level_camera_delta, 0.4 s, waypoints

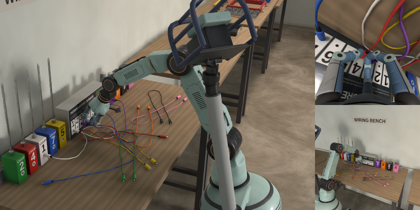R -280 961 1743, -45 87 19, -34 2 -94, 4, tips 0 -18 145, 4 5 141, -5 4 145. Base. Camera 1005, 1 45 90, 100 -3 0

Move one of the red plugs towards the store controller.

R506500497500500500522t500528483i476483477m532481468 B500500500
